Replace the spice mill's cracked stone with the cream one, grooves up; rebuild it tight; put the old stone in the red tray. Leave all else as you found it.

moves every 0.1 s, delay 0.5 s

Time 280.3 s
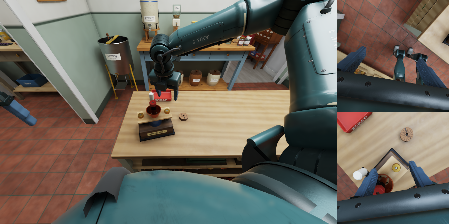C546 R498582352507597525596500472068e564504323 L391560293500600500592500539110e367518222 E477546

R520520509506468505500
R517518507504471505500
R516517506504473504500e513519488
R515518505504473504500e510519491
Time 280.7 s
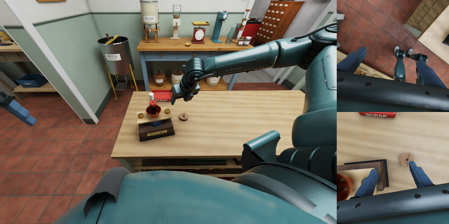C546 R511594359486592536594501534068e590523318 L390560293500600500592500539110e366518222 E477546

R514520504503473505500e505519495 Le500500501
R512519503502473506500e500518500 Le500499500
R510518501502475505500e496514504
R505516500502480504500e493511507
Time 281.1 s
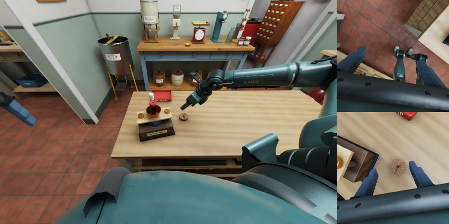C546 R522604363459586530560501580068e603532308 L390560293500600500592500539110e366518222 E477546

R501510499501487503500
R500505499
hold
hold
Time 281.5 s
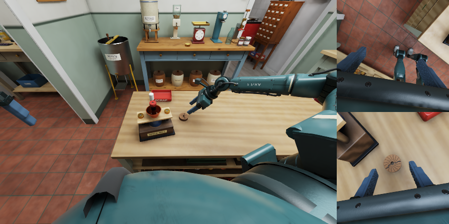C546 R528613365444582514525501597068e606540306 L390560293500600500592500539110e366518222 E477546

R496505500
R491511500
R484520500
R479525500
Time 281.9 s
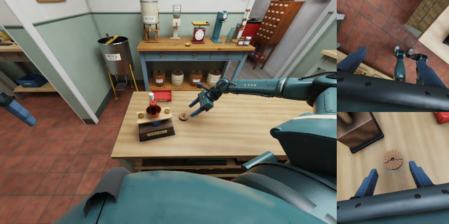C546 R529617365438579503505500600068e604544308 L391560293500600500592500539110e366518222 E477546

R481521500
R487515501
R494508500
R498504500
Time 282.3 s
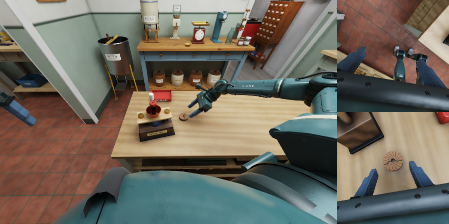C546 R528619365439579503505500600068e603544309 L391560293500600500592500539110e366518222 E477546

hold
hold
R500500500500499500476
hold
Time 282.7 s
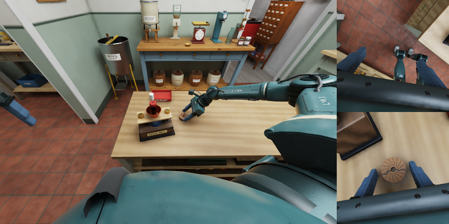C546 R520628365439579503505500600068e597548314 L391560293500600500592500539110e367518222 E477546

R500500500500500500500
hold
hold
hold
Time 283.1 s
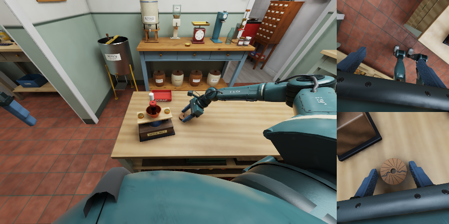C546 R520629365439579503505500600068e596549315 L391560293500600500592500539110e367518222 E477546

hold
hold
R500491500500501500500
R498483503500504500500
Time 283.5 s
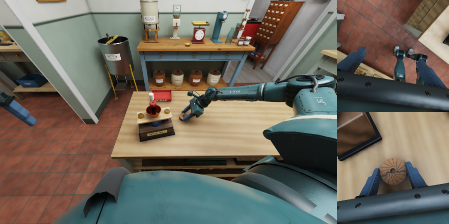C546 R520629365439579503505500600054e596549315 L391560293500600500592500539110e367518222 E477546

R491477515500514500500
R482476527500523500500
R474480537500528501500e479481518
R471489541500528500500
R470494545500527500500
R470497544500526500500e455492524
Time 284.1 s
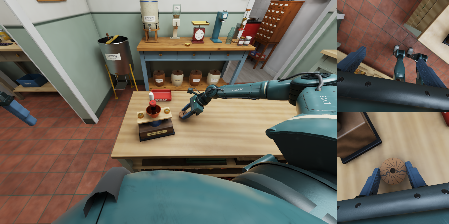C546 R519625366439579506510500600054e597547314 L390560293500600500592500539110e366518222 E477546

R469497545500526501500e456502520
R470497544500526501500e452505518
R472498542500526500500
R473498540501524500500
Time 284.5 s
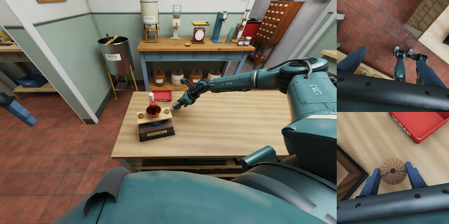C546 R508618382446579529547500588054e589540321 L391560293500600500592500539110e366518222 E477546

R480498530501518500500
R487499519500513500500
R495500509
hold
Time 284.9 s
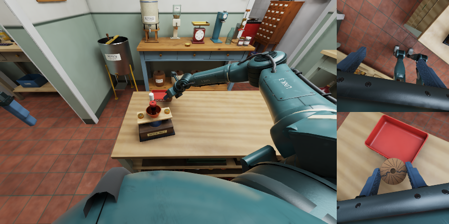C546 R495617401460579547577501564054e569539330 L391560293500600500592500539110e366518222 E477546

hold
hold
hold
R497507506
